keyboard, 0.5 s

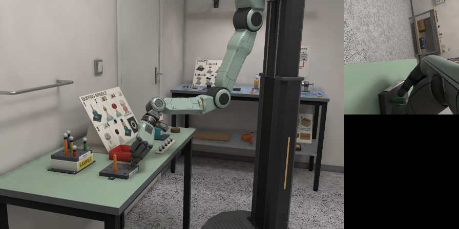R -152 480 1352, -56 82 -13, 24 1 -97, 7, tips 20 37 148, 21 76 150, 8 51 87, -13 48 79. Base. Camera 523, 0 21 98, 100 -2 0

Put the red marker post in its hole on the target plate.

> a4 r41 w52 e5 z4 thumb 0 -1 0 index 0 1 0 middle 0 1 2
